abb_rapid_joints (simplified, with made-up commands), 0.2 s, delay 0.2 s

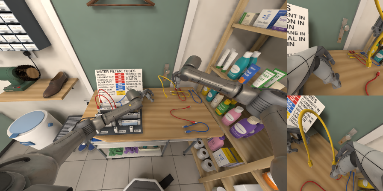R joints 64 51 -59 98 57 -71 44, 739 -204 1078, -10 -6 -99, 96 25 -11, 1, tips 18 38 122, 20 62 123, 7 49 68, -11 47 60. L joints 40 22 -50 86 28 -37 80, 729 -47 952, 3 -73 -68, -100 -3 -2, 20, tips 16 -25 122, 17 -76 123, 7 -47 80, -11 -43 71. Torso joints 831. Base. Head 3 43. Camera 140 4 1534, 72 4 -69, 6 -100 0
T_ROB_R: MoveAbsJ [63.8,51.0,-59.2,97.7,56.8,-71.4,44.1], v10, fine, tool0;
T_ROB_R: g_MoveTo 0.9;
T_ROB_R: Set_thumb [17.6,38.1,122.4];
T_ROB_R: Set_index [19.8,61.8,123.1];
T_ROB_R: Set_middle [6.9,48.6,67.7];
T_ROB_R: Set_ring [-10.8,46.7,60.5];
T_ROB_L: MoveAbsJ [40.4,22.4,-50.1,85.6,27.8,-37.5,80.3], v10, fine, tool0;
T_ROB_L: g_MoveTo 20.1;
T_ROB_L: Set_thumb [15.5,-25.3,122.3];
T_ROB_L: Set_index [17.2,-76.1,123.5];
T_ROB_L: Set_middle [6.9,-47.0,80.5];
T_ROB_L: Set_ring [-11.0,-43.3,71.0];
Set_torso [830.6];
Set_base [0.0,0.0,0.0];
Set_head [3.5,43.2];

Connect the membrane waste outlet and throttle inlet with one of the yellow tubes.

T_ROB_R: g_MoveTo 0.0;
T_ROB_R: Set_thumb [20.6,65.0,109.3];
T_ROB_R: Set_index [24.0,36.8,106.9];
T_ROB_R: Set_middle [6.9,48.2,67.5];
T_ROB_R: Set_ring [-10.8,46.8,60.5];
T_ROB_L: MoveAbsJ [41.8,22.3,-51.8,85.1,35.9,-29.3,75.8], v150, fine, tool0;
T_ROB_L: g_MoveTo 20.2;
T_ROB_L: Set_thumb [15.4,-25.4,122.3];
T_ROB_L: Set_index [16.6,-76.7,123.5];
T_ROB_L: Set_middle [6.2,-47.2,80.8];
T_ROB_L: Set_ring [-11.0,-43.3,71.1];
